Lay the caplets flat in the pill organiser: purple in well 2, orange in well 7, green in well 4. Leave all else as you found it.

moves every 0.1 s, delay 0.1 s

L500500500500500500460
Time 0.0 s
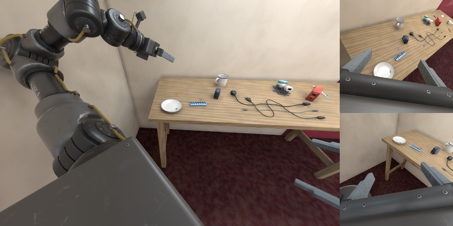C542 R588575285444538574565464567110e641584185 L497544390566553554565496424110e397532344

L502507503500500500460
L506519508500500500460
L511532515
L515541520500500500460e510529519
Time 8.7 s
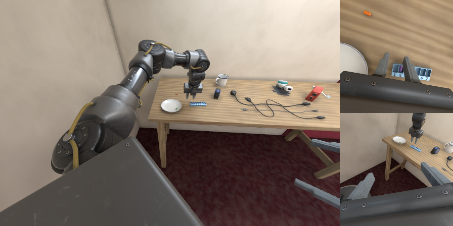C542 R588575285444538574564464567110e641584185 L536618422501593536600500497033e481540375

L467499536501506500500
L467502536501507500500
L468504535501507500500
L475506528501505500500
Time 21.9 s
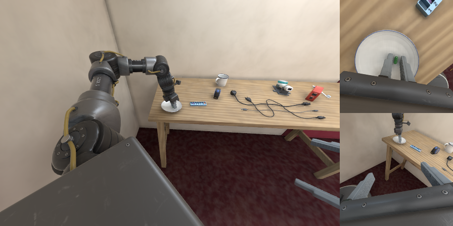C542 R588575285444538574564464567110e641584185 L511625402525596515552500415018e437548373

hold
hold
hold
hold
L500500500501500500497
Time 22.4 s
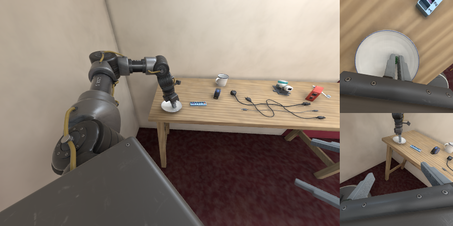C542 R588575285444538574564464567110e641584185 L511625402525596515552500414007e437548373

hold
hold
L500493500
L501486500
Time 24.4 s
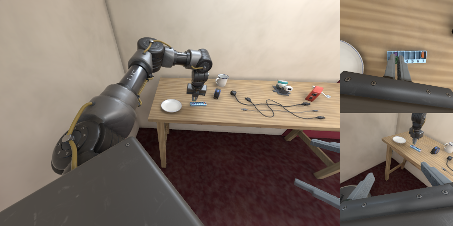C542 R588575285444538574564464567110e641585185 L547619411504594533599500488007e489539373

L518508504501487500500
L510507502501491500500
L504504501501495499500
hold
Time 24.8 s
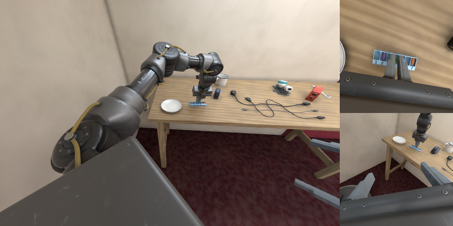C542 R588575285444538574565464567110e641585185 L553622412499594534600500503007e498542370

hold
hold
L500502500
L499504500
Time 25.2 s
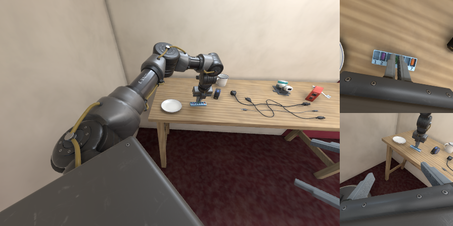C542 R588575285444538574565464567110e641585185 L553622412499594534600500503007e498542370

L499504501
L499503501
hold
L500501499500500501509
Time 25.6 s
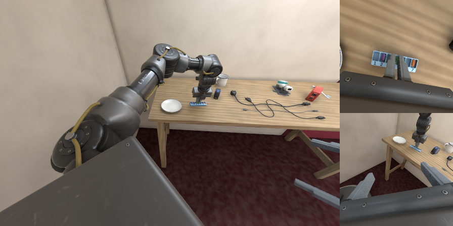C542 R588575285444538574565464567110e641585185 L552623412499594534600500503007e498543370

hold
hold
hold
hold
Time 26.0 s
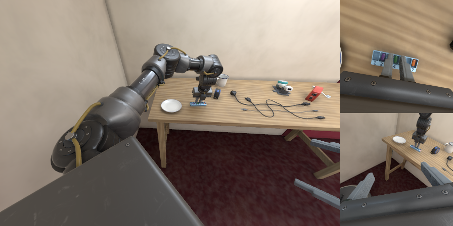C542 R588575285444538574565464567110e641585185 L553624412499594534600500503016e499543370

hold
L499489499500500500534
L498478497e496481497
L496468494e494470495
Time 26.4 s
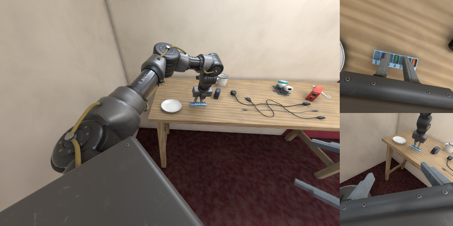C542 R588575285444538574564464567110e641584185 L552619412499594534600500503044e498539369

L493463490e491467494
L491461487e488465493
L489465485e487467492
L491473487e489474493
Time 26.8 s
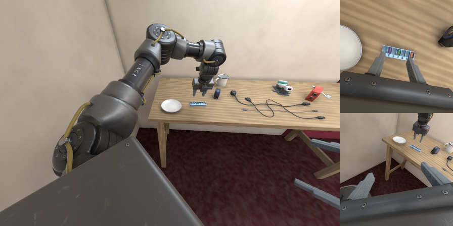C542 R588575285444538574564464567110e641585185 L549603407499594535600500503050e493524367

L493481491e493481494
L497491496
L500497499
hold
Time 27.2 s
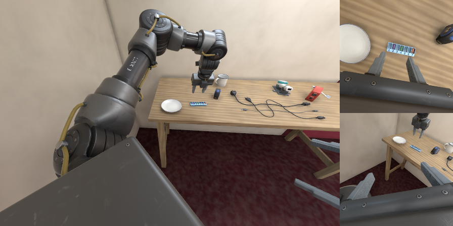C542 R588575285444538574564464567110e641584185 L547598404499594535600500503050e491519365

hold
hold
hold
hold
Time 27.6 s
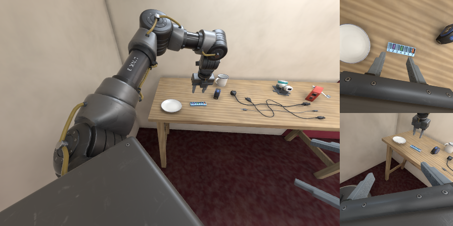C542 R588575285444538574564464567110e641584185 L547598404499594534600500503050e491519365

hold
hold
hold
hold
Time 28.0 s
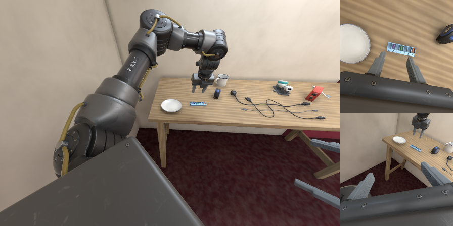C542 R588575285444538574564464567110e641584185 L547598404499594534600500503050e491519365

done
